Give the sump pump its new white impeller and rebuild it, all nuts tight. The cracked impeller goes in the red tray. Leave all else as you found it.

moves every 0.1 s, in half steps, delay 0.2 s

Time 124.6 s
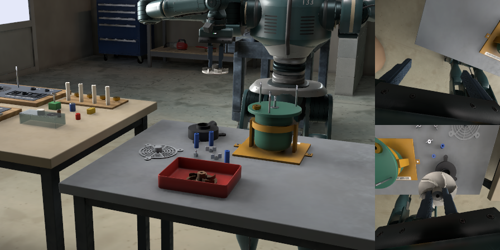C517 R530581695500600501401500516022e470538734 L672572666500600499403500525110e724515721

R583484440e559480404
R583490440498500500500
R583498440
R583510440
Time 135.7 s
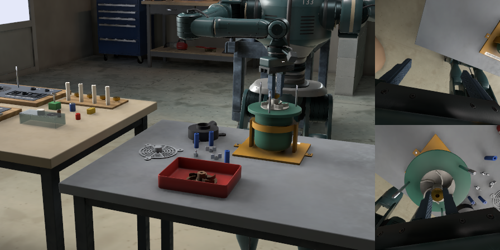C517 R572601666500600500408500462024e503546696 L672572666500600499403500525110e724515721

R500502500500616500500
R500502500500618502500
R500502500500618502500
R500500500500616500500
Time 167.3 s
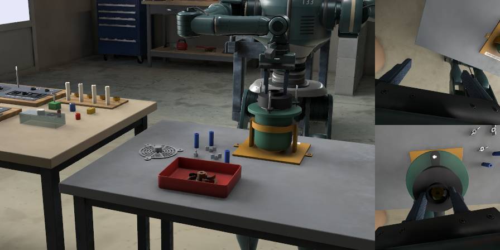C517 R572600666500600500403500523049e503546696 L672572666500600499403500525110e724515721

hold
hold
hold
R500500500500500500519
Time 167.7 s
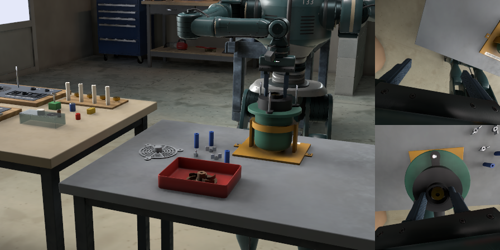C517 R572600666500600500403500523049e503547696 L672572666500600499403500525110e724515721

hold
hold
hold
hold
hold
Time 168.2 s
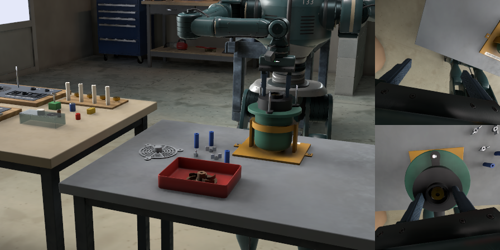C517 R572600666500600500403500523068e503547696 L672572666500600499403500525110e724515721

R500492500
R500478500
R500462500
R500450500
R484446488
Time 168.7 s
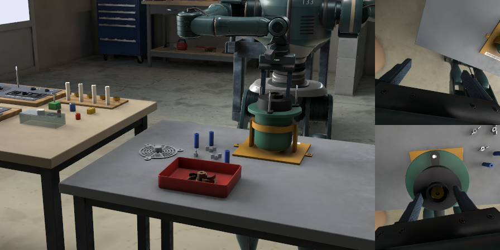C517 R572597666500600500403500523068e503544696 L672572666500600499403500525110e724515721

R460450467
R437464449
R424484441
R420502435
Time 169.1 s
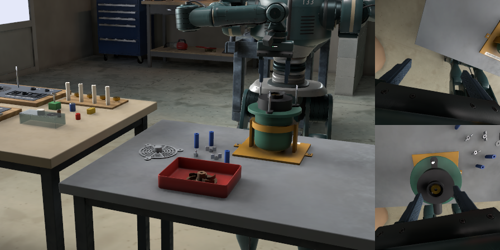C517 R565585660500600500403500523068e500539698 L672572666500600499403500525110e724515721

R420518435
R424534439
R429550442
R435564449500500500500
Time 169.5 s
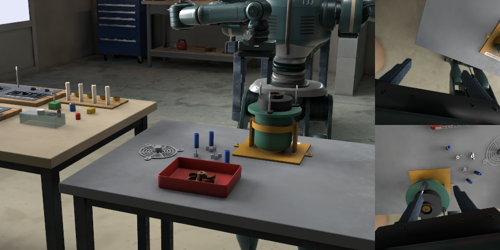C517 R550587647500600500403500523068e497541700 L672572666500600499403500525110e724515721

R444576456
R457588465
R468596472
R476598481
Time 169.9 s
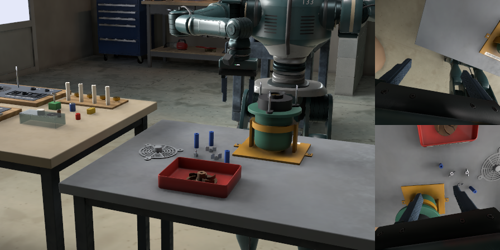C517 R536602636500600500403500523068e497548700 L672572666500600499403500525110e724515721

R484598488
R493588493
R498566496
R500540498
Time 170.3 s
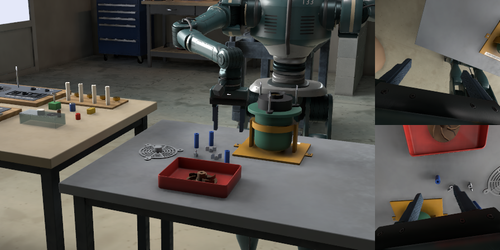C517 R531624632500600500403500523068e501558700 L672572666500600499403500525110e724515721

hold
R500504500
hold
hold
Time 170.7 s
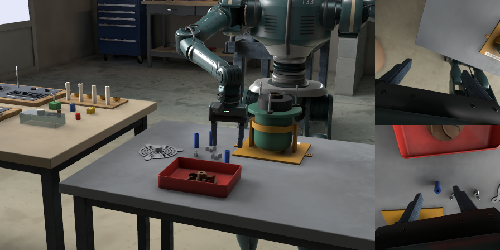C517 R531631632500600500403500523068e502560699 L672572666500600499403500525110e724515721

R500516500500500500468
R500534500
R500534500
R502524500
R500516500
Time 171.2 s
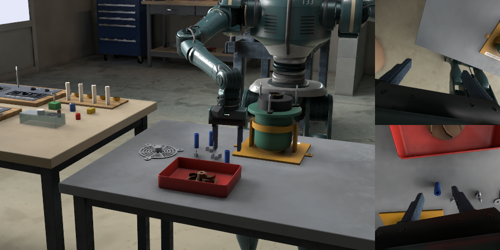C517 R531636632500600500403500524052e504563699 L672572666500600499403500525110e724515721

R500510500
hold
R500502500
hold
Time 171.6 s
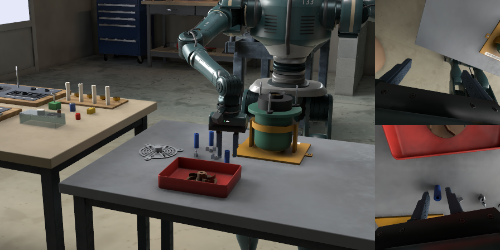C517 R531639632500600500403500523036e504564699 L672572666500600499403500525110e724515721

hold
R500500500500500500464
hold
hold
hold
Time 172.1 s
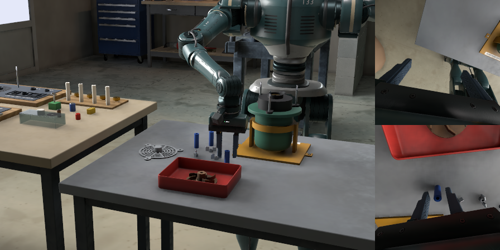C517 R531639632500600500403500523028e504564699 L672572666500600499403500525110e724515721

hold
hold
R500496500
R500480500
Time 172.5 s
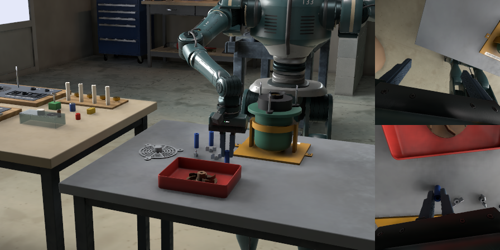C517 R531639632500600500403500523014e504564699 L672572666500600499403500525110e724515721

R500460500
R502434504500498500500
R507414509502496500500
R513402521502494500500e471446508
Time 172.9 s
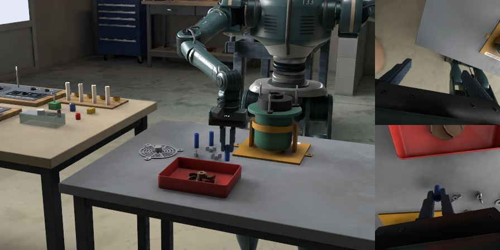C517 R532628632500600500403500522015e502560700 L672572666500600499403500525110e724515721

R520400532500494500500
R525404543500494500500
R533412552502494500500
R539420560502494500500
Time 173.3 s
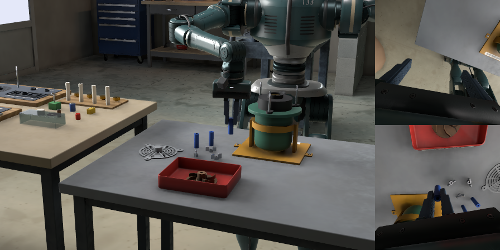C517 R536607640500600499402500518014e495549702 L672572666500600499403500525110e724515721

R544426565502494500500
R547432573502494500500
R550440577500494500500
R552448580500494500500
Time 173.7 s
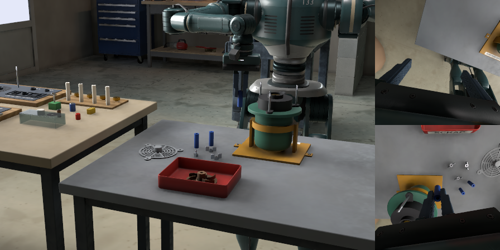C517 R544592653500600500401500514014e490542705 L672572666500600499403500525110e724515721

R554456582502494500500
R556466584502494500500
R556476582502494500500
R544494565
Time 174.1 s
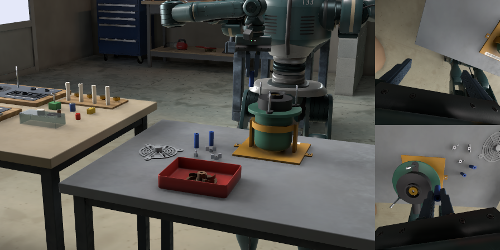C517 R557582674499600499400500509014e490538706 L672572666500600499403500525110e724515721

R530508545502496498500
R517510524
hold
hold
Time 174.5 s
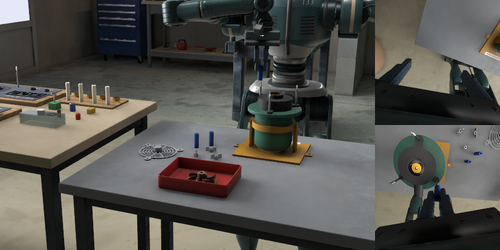C517 R562582682500600500400500506014e491537705 L672572666500600499403500525110e724515721

hold
R500502498
R500504498
R500510498
R500514500
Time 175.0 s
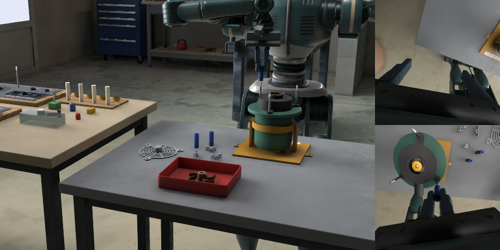C517 R562583682500600500400500506014e491538705 L672572666500600499403500525110e724515721

R500516500
R500518500
R500518500
R500516500
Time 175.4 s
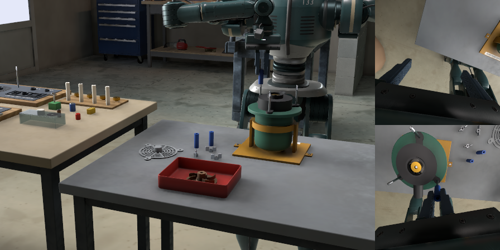C517 R562587682500600500400500506014e491540705 L672572666500600499403500525110e724515721

R500510500
hold
hold
hold
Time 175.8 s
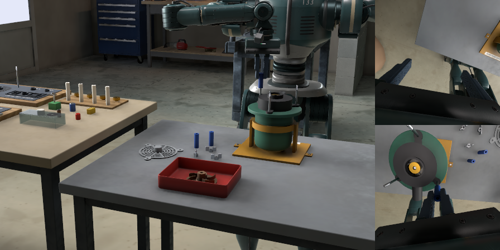C517 R562589682500600500400500506014e491541705 L672572666500600499403500525110e724515721

R500524500
R502546500e500514500
R500548500e500518500 Le500502498
R500536500
R500526500
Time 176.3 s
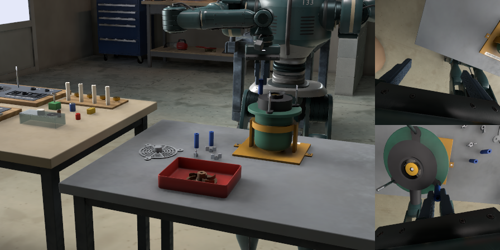C517 R562596682500600500400500506014e491544705 L672572666500600499403500525110e724515721

R500516500
hold
R500502500
hold
